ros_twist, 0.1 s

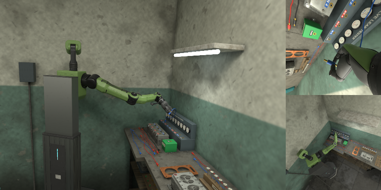R 244 -800 1118, -85 -53 -9, 42 -55 -73, 1, tips 18 35 106, 19 57 108, 7 45 62, -10 43 56. Base. Camera -1309 -890 1513, 96 21 -16, 22 -97 5

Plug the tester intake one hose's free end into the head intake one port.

twist: {linear: {x: 0.000, y: -0.002, z: -0.052}, angular: {x: 0.00, y: 0.00, z: 0.00}}
gripper: {position: 0.000}
thumb: {thumb_x: 0.000, thumb_y: 0.000, thumb_z: 0.000}
index: {index_x: 0.000, index_y: 0.000, index_z: 0.000}
middle: {middle_x: 0.000, middle_y: 0.000, middle_z: 0.000}
ring: {ring_x: 0.000, ring_y: 0.000, ring_z: 0.000}
cmd_vel: {linear: {x: 0.000, y: 0.000}, angular: {z: 0.00}}
